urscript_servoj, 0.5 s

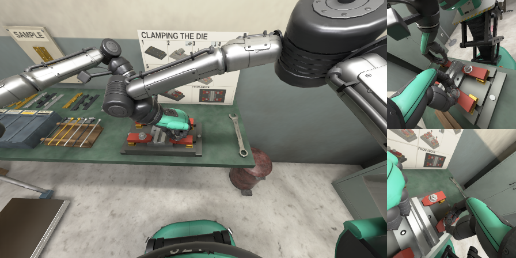R joints 114 2 -108 97 92 -107 159, 413 19 84, -1 0 -100, 36 -93 0, 12, tips 15 34 124, 24 62 125, 6 60 125, -10 43 56, -22 42 51. L joints 93 36 -85 71 123 -93 -94, 513 130 84, 1 -1 -100, 63 77 -1, 12, tips 14 -34 124, 24 -61 125, 6 -59 125, -10 -43 57, -22 -42 52. Torso joints 232. Base. Camera 142 -8 429, 64 -7 -76, -9 -100 1
servoj([1.9983, 0.0315, -1.8784, 1.6878, 1.6123, -1.8595, 2.7731]) # right
rq_move(223) # right
set_thumb([0.015, 0.034, 0.124]) # right
set_index([0.024, 0.062, 0.125]) # right
set_middle([0.006, 0.060, 0.125]) # right
set_ring([-0.010, 0.043, 0.056]) # right
set_little([-0.022, 0.042, 0.051]) # right
servoj([1.6204, 0.6202, -1.4867, 1.2308, 2.1420, -1.6146, -1.6370]) # left
rq_move(224) # left
set_thumb([0.014, -0.034, 0.124]) # left
set_index([0.024, -0.061, 0.125]) # left
set_middle([0.006, -0.059, 0.125]) # left
set_ring([-0.010, -0.043, 0.057]) # left
set_little([-0.022, -0.042, 0.052]) # left
set_torso([0.232])
set_base([0.000, 0.000, 0.0000])

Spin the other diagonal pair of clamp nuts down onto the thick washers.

servoj([2.0840, 0.1789, -1.9148, 1.9805, 1.3329, -1.6198, 2.3200]) # right
rq_move(215) # right
set_thumb([0.015, 0.033, 0.124]) # right
set_index([0.024, 0.063, 0.125]) # right
set_middle([0.006, 0.062, 0.125]) # right
set_ring([-0.010, 0.044, 0.056]) # right
set_little([-0.021, 0.042, 0.051]) # right
servoj([1.6177, 0.8605, -1.5016, 1.5617, 2.0517, -1.1923, -1.0366]) # left
rq_move(216) # left
set_thumb([0.014, -0.032, 0.124]) # left
set_index([0.024, -0.063, 0.125]) # left
set_middle([0.006, -0.061, 0.125]) # left
set_ring([-0.010, -0.043, 0.058]) # left
set_base([0.000, 0.000, 0.0001])
